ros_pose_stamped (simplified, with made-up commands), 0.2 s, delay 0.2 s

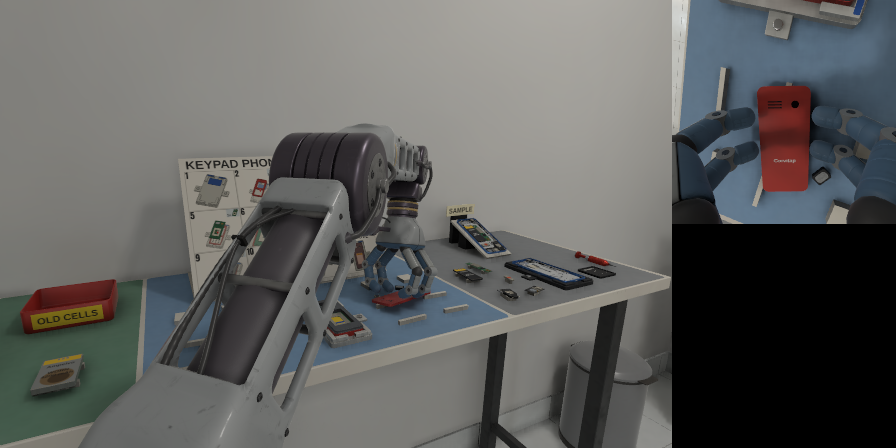R 978 3 16, -29 -2 -96, 45 88 -16, 49, tips 18 -33 132, 18 33 132, -18 33 132, -18 -33 132. Base. Camera 279 -164 323, 90 37 -23, 38 -92 0
pose: {position: {x: 0.9781, y: 0.0031, z: 0.0160}, orientation: {x: -0.243, y: -0.959, z: 0.047, w: 0.139}}
gripper: {position: 0.0493}
thumb: {thumb_x: 0.0184, thumb_y: -0.0326, thumb_z: 0.1325}
index: {index_x: 0.0184, index_y: 0.0327, index_z: 0.1320}
middle: {middle_x: -0.0184, middle_y: 0.0328, middle_z: 0.1318}
ring: {ring_x: -0.0184, ring_y: -0.0331, ring_z: 0.1320}
base: {forward: 0.0000, left: 0.0000, turn_left: 0.000}

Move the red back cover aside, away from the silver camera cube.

pose: {position: {x: 0.9781, y: 0.0030, z: 0.0125}, orientation: {x: -0.243, y: -0.959, z: 0.047, w: 0.138}}
gripper: {position: 0.0480}
thumb: {thumb_x: 0.0184, thumb_y: -0.0311, thumb_z: 0.1315}
index: {index_x: 0.0184, index_y: 0.0312, index_z: 0.1314}
middle: {middle_x: -0.0184, middle_y: 0.0313, middle_z: 0.1313}
ring: {ring_x: -0.0184, ring_y: -0.0312, ring_z: 0.1315}
